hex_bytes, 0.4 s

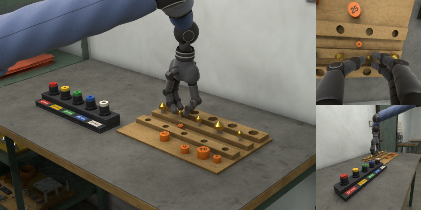R 49 690 1574, -7 99 8, -71 -10 70, 17, tips 0 -20 176, 15 19 178, -15 19 178. Camera 751, -2 39 92, 100 4 0

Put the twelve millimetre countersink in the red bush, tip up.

8007FE816800800800F6E80083C8008007BA8018007BE801
